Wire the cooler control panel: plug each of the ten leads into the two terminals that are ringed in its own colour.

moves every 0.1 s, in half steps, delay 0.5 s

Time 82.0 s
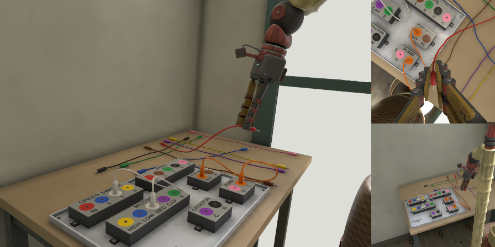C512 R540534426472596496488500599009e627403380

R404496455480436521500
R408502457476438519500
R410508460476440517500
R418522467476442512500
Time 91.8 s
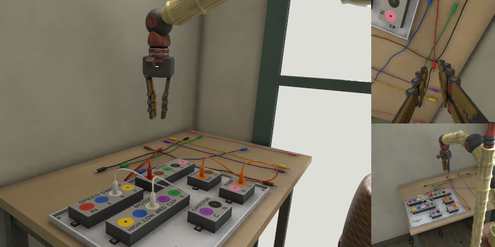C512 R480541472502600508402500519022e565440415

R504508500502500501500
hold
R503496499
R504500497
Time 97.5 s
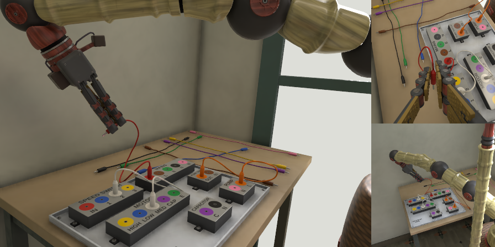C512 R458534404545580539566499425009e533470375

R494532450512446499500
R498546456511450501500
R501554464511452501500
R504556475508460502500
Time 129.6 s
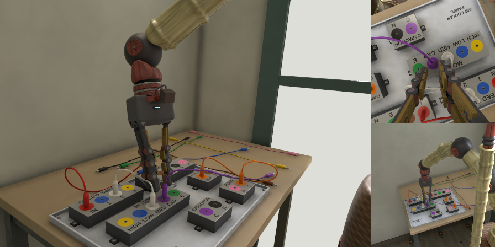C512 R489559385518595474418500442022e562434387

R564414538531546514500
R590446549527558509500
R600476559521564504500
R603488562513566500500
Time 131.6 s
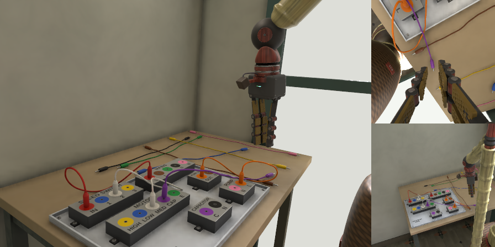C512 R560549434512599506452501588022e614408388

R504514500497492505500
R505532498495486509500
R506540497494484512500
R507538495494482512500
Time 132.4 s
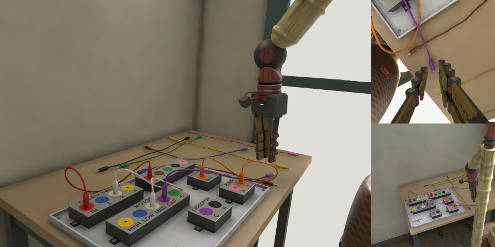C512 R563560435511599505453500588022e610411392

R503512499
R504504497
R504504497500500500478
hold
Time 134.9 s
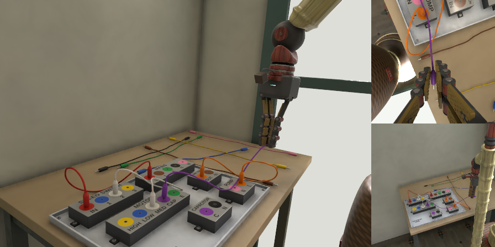C512 R560544428492600495438499579009e623406384

R426494403475490526500
R428494404476490524500
R428494404476490524500
R427498406475492523500
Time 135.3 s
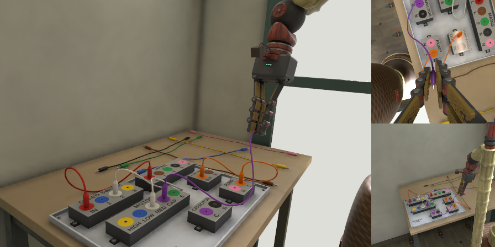C512 R545534411479596481433500574009e629404378

R430504409475492523500
R437520418475490523500
R445538428475492523500
R465558450479494518500
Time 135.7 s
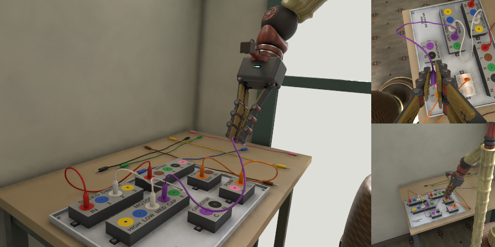C512 R529534390466587464427501569009e624406379

R482570475484494514500
R496564491487496511500
R503550499492500507500
R506526501
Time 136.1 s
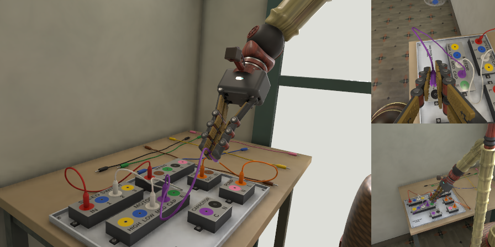C512 R513538371457573447422501563009e613411382

hold
hold
R503496499500498500500
hold
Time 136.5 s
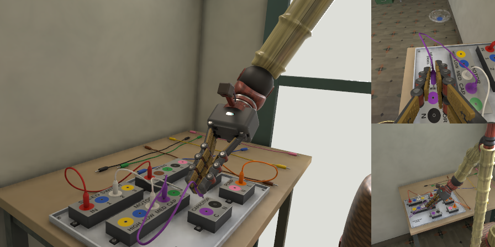C512 R509553366453562437420500560009e598422388

hold
hold
hold
hold
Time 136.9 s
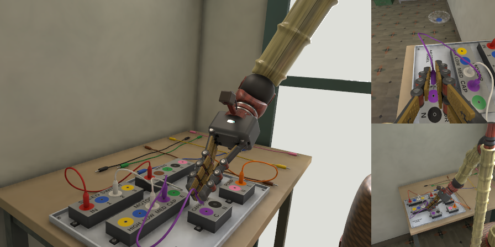C512 R510555366453562437420500560009e596424389

hold
hold
hold
R507506504
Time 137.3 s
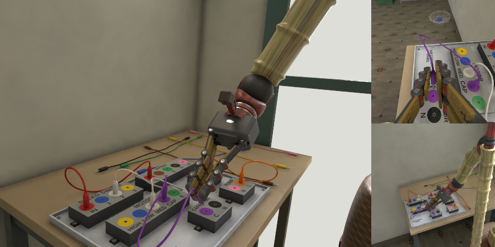C512 R509555366453562437420500560009e595424389

R512514506
R512514506
R509508505
R507510504
R505514503
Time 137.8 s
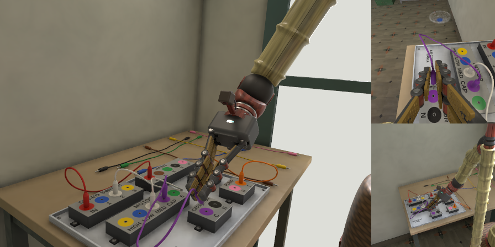C512 R509555366453562437420500560009e595424389

hold
hold
R504502497
hold
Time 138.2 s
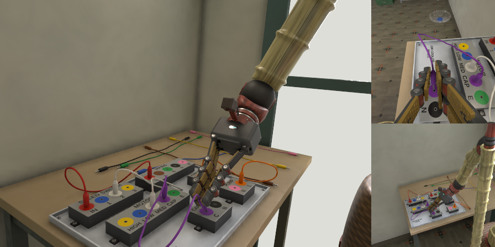C512 R511558367453561437420500560009e594426390

hold
hold
R504500500
hold
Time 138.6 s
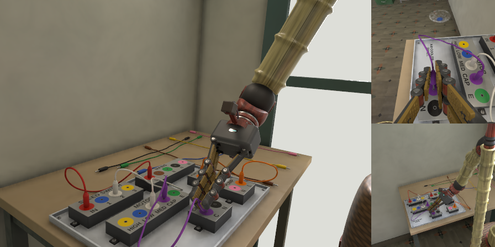C512 R511560368453561437420500560009e593427391

R507500504501500498500
R510500507505500496500
R512498508512500490500
R513498509519500485500
R513498509523500482500
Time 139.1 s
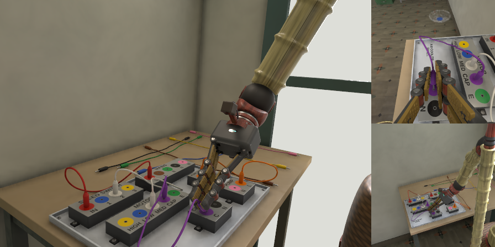C512 R511560368453561437420500560009e593427391

R512500506525500482500
R512502506526500480500
R511502506526500480500
R511504506524500481500
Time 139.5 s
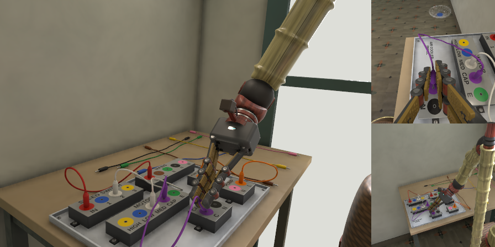C512 R511559368455566440420500560010e594426390

R509504505523500482500
R508502502515500488500
hold
R504498500503500499500
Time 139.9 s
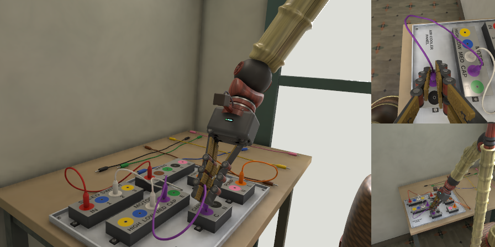C512 R513559370465581453420500560010e596419385

hold
hold
hold
hold
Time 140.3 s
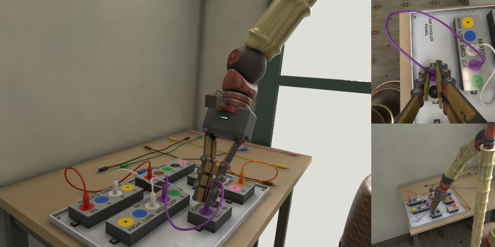C512 R513560370474590464420500560010e595415382

R503498499501500498500
R501500498
R501506498501500498500
R501512498
R501514498
R504516497
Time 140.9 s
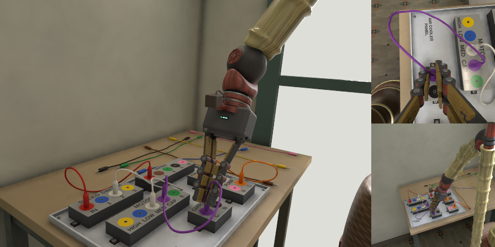C512 R513560370473590465420500560009e595415381

hold
hold
hold
R504512497
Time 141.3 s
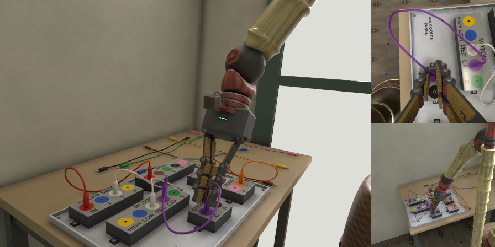C512 R513560370475590465420501560009e594416381

R504514497
hold
hold
R501506498
R501498498
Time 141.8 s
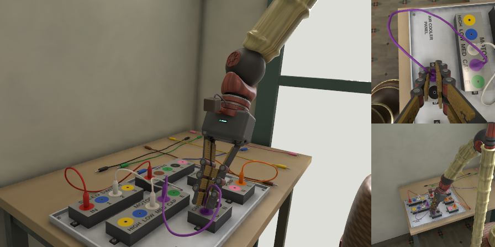C512 R513561370474590465420500560009e593416381

R500496500
hold
hold
R500496500500500500512
hold
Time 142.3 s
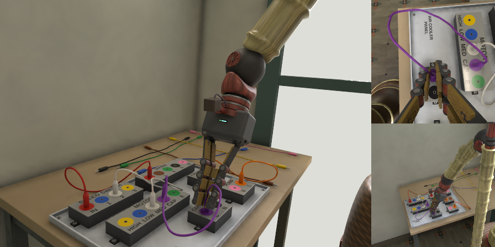C512 R513561370474590465420500560009e593416381

hold
hold
hold
hold
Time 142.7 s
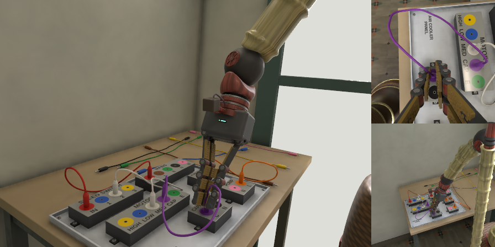C512 R513561370475590465420501560009e593416381

R504496500
hold
R508494506
R517492520
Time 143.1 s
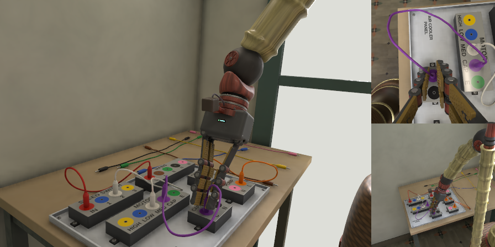C512 R513561370475590465420501560018e593416381

R518492523
R512494511
hold
hold
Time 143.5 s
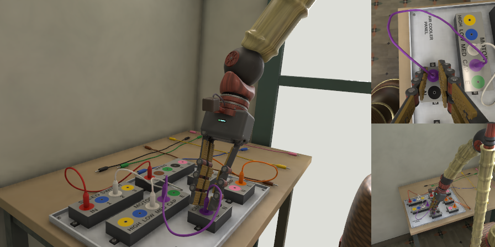C512 R513561370475590465420501560022e593416381

hold
R508470515
R509442527503496499500
R484432530506486497500
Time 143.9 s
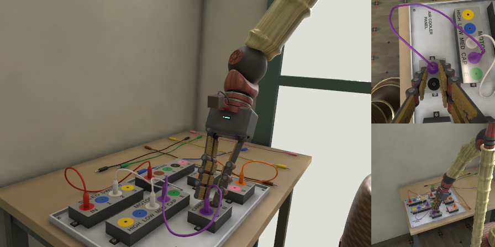C512 R516560374475590465420501560022e595415383

R456442529513478493500
R431458525516472490500
R422472520515470492500
R426490516509472496500
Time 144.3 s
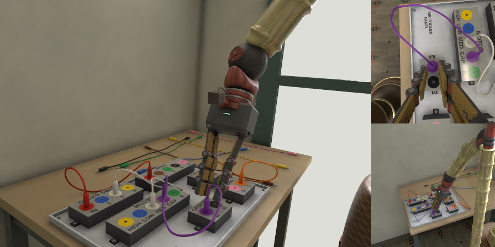C512 R516557376475591465420501560022e597414383

R438504515503476499500
R460518513495482504500
R480526508490490506500
R495518504
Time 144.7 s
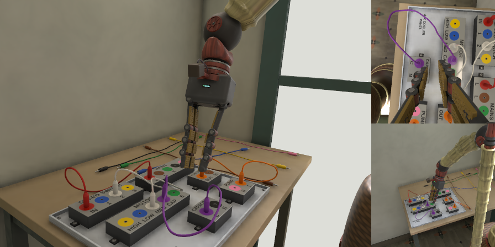C512 R505546381486595471411500545022e595412383

hold
hold
R504496497
hold
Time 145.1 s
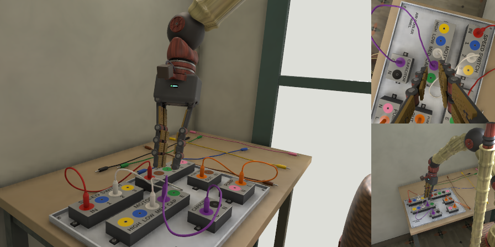C512 R493549384491595469404501529022e581418385

hold
R503512495502500501496
R504526488503500499500
R505530487504500497500
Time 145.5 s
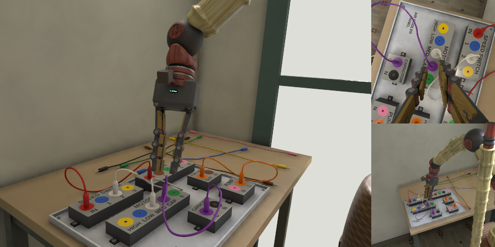C512 R492550385490594467404500529022e579420387

R503524490504500500500
R505512496
hold
R504496502500500500500
R503496499500500500482
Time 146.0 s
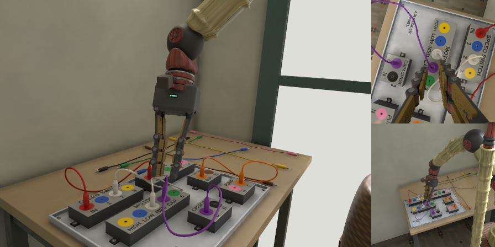C512 R492554383491594468404500529021e578421386

hold
hold
hold
hold
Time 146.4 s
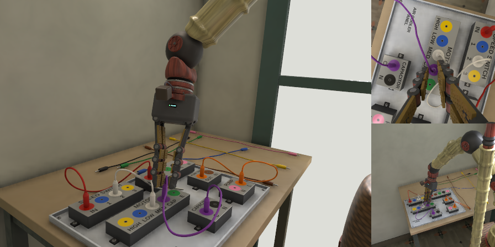C512 R492557382491595470404500529018e576422386

hold
hold
hold
R502498501
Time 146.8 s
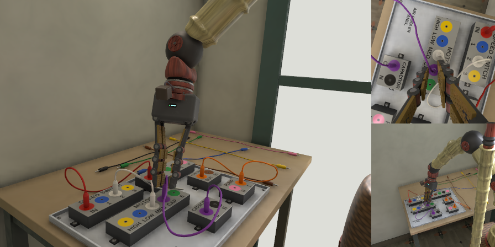C512 R492557382491595470404500529018e576422386

hold
hold
hold
hold
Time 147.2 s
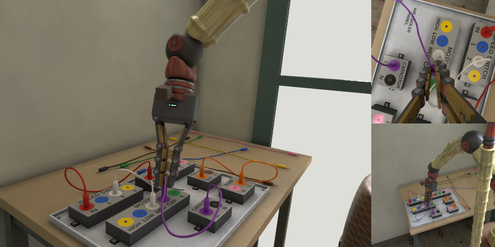C512 R493557382491595470404500529006e576422386

R503504499
R502506501
R503510499
R505516498
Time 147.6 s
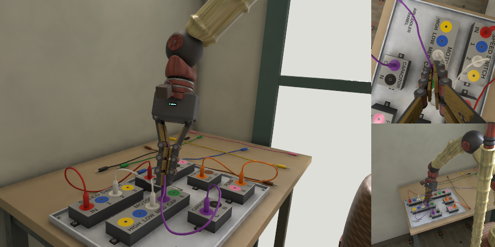C512 R492557382491595470404500529001e576422386

R506520497
R505524494
R505520496
R506522497
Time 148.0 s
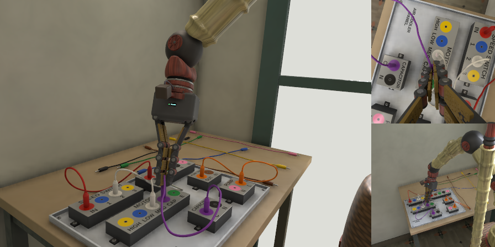C512 R492557382491595470404500529001e576423386

R506524497
R506526497
hold
hold
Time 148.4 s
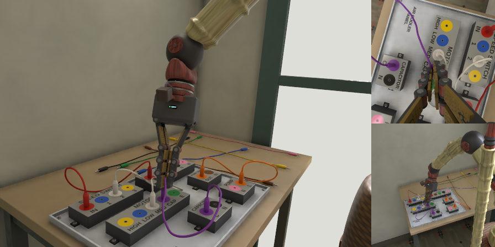C512 R493558382491595470404500529001e575423386

R504508497
R503494499
R503490499
R503490499
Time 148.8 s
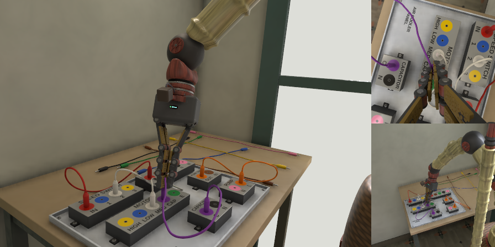C512 R493558382490595470404499529001e575423386

hold
hold
R502492501500500500516
hold
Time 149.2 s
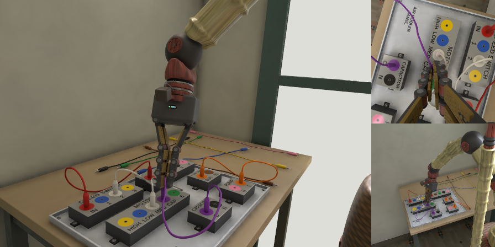C512 R492558382492595470404501529001e576423386

hold
hold
hold
hold
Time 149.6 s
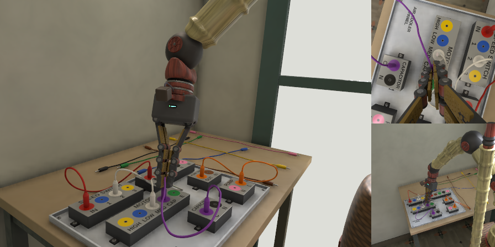C512 R493558382491595470404500529001e576423386

hold
hold
R505496503
R508494515
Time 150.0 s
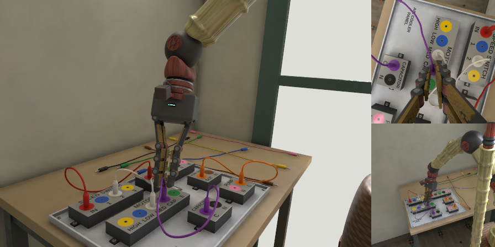C512 R492557382491595470404500529013e576422386

R511492526
R510492521
hold
R502496501
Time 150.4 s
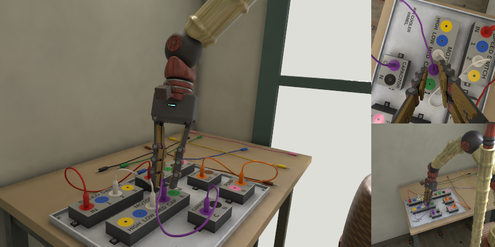C512 R492557382492595470404501529022e576423386

hold
R503490504
R508460515
R509428530504498500500
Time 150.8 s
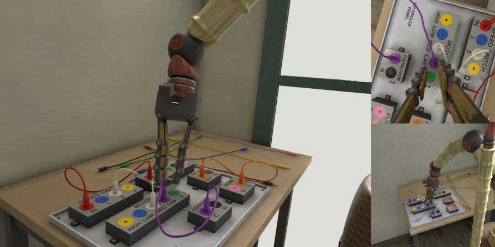C512 R494557386491595470404501529022e577422387

R507406547520488497500
R504404565534478491500
R497428589535470493500
R495460610527466496500
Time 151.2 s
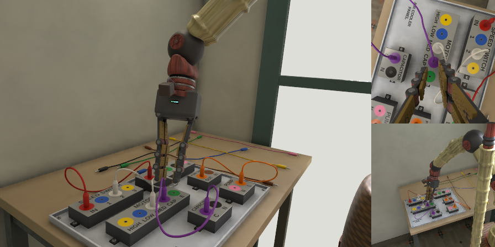C512 R494555387492595470404501529022e577422387

R497484623520464497500
R496492624514464498500
R499498623512466499500
R497498623511468501500
